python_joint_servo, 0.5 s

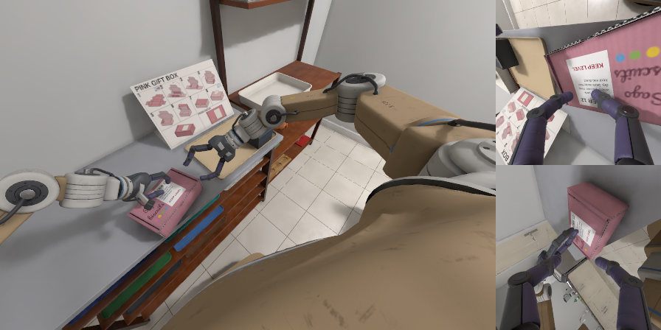R joints 78 41 -99 94 -22 19 -88, 444 -65 166, 12 85 -52, -54 -38 -75, 53, tips 0 -36 146, 0 34 147. L joints 63 22 -68 86 -60 -26 62, 489 50 103, 34 -46 -82, -22 80 -55, 28, tips 0 29 149, 0 -15 146. Torso joints 557. Base. Head -32 52. Camera 83 -40 600, 53 -32 -79, -52 -85 0
right.servo_j([1.356, 0.717, -1.721, 1.637, -0.382, 0.328, -1.529])
right.gripper.move(0.053)
right.move_thumb(0.000, -0.036, 0.146)
right.move_index(0.000, 0.034, 0.147)
left.servo_j([1.098, 0.378, -1.183, 1.498, -1.042, -0.447, 1.088])
left.gripper.move(0.028)
left.move_thumb(0.000, 0.029, 0.149)
left.move_index(0.000, -0.015, 0.146)
torso.move(0.557)
base.move(0.000, 0.000, 0.000)
head.move(-0.551, 0.901)

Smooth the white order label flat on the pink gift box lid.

right.servo_j([1.360, 0.722, -1.721, 1.630, -0.387, 0.343, -1.530])
right.gripper.move(0.056)
right.move_thumb(0.000, -0.037, 0.146)
right.move_index(0.000, 0.036, 0.147)
left.servo_j([1.061, 0.372, -1.199, 1.481, -0.994, -0.457, 1.049])
left.gripper.move(0.016)
left.move_thumb(0.000, 0.016, 0.146)
left.move_index(0.000, -0.016, 0.147)
head.move(-0.550, 0.901)
